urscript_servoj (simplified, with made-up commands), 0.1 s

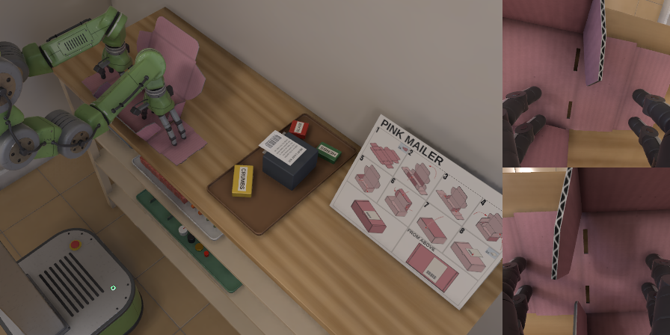R joints -11 -6 45 57 141 117 62, 498 -116 875, 1 0 -100, 1 100 0, 126, tips 18 -74 146, 18 74 147, -18 74 147, -18 -74 147. L joints -15 6 30 65 125 131 65, 508 115 895, -2 14 -99, -15 98 14, 101, tips 18 59 147, 18 -58 147, -18 -56 147, -18 60 147. Torso joints 820. Base. Camera -74 -1092 2110, 42 43 -80, 71 -70 0
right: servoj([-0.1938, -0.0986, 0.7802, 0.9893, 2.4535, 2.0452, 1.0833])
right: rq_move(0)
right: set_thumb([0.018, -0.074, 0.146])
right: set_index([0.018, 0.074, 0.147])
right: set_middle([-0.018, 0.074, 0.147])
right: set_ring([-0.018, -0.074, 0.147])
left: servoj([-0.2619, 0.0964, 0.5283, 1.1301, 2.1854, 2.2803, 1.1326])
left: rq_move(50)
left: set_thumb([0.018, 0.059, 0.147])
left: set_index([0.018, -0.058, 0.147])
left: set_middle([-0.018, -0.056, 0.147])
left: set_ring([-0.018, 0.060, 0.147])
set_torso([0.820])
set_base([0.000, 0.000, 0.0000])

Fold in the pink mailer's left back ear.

right: servoj([-0.1932, -0.0937, 0.7593, 0.9834, 2.4682, 2.0196, 1.0973])
right: rq_move(18)
right: set_thumb([0.018, -0.068, 0.148])
right: set_index([0.018, 0.069, 0.148])
right: set_middle([-0.018, 0.070, 0.148])
right: set_ring([-0.018, -0.069, 0.148])
left: servoj([-0.3007, 0.0916, 0.5399, 1.1288, 2.1851, 2.2755, 1.0689])
left: rq_move(62)
left: set_thumb([0.018, 0.056, 0.147])
left: set_index([0.018, -0.055, 0.147])
left: set_middle([-0.018, -0.054, 0.147])
left: set_ring([-0.018, 0.057, 0.147])
